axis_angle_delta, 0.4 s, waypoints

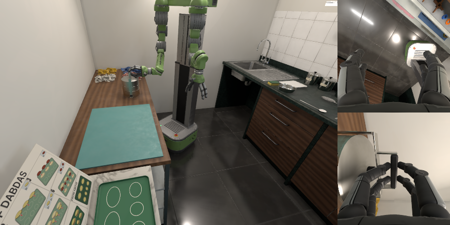R 481 -164 222, 83 -56 0, 3 4 100, 12, tips 19 -13 147, 18 16 150, -18 14 149, -18 -15 148. L 344 454 193, 0 0 -100, 0 -100 0, 126, tips 18 74 147, 18 -74 147, -18 -74 147, -18 74 147. Base. Camera 1250 1057 708, -61 -58 -54, -71 71 3

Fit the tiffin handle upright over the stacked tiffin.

right position: 0.2 -0.2 -0.3; rotation: 0.69 0.72 0.01 0.8; gripper: 0.0; thumb: 0.0 0.5 -0.1; index: 0.0 -0.5 -0.1; middle: 0.0 -0.6 -0.2; ring: 0.0 0.5 -0.1
left position: 0.0 0.0 0.0; rotation: 0.76 -0.65 0.00 0.1
base: 0.0 0.0 0.0
